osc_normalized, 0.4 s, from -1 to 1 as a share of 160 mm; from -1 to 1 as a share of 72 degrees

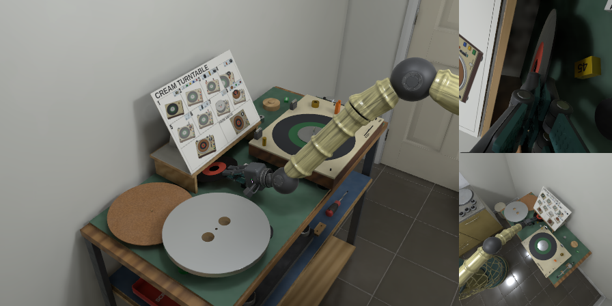R 1072 -40 69, 95 -5 -31, -30 2 -95, 1. Base. Camera 414 934 1042, 45 -66 -60, -83 -55 -1

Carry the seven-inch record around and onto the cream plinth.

[-0.312, 0.034, 0.002, 0.000, 0.000, 0.000, 0.99, 0.000, 0.000, 0.000]
